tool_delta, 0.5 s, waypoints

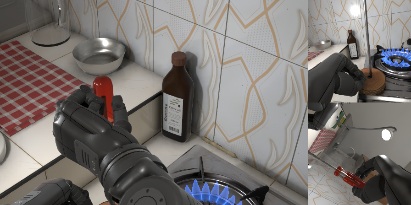R -66 349 454, 14 3 99, -99 1 14, 17, tips 15 31 124, 24 63 126, 7 63 125, -10 43 56, -22 41 51. L -103 595 454, 63 76 14, -26 38 -89, 0, tips 14 -42 123, 22 -51 126, 4 -50 125, -13 -51 122, -28 -53 109. Base. Camera 626, 0 61 79, 100 0 0

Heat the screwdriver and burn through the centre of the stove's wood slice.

R494500500500501500485t501525490i498488496m499487495 L498502503499500500500t500498499i499502500m500500500r500500500
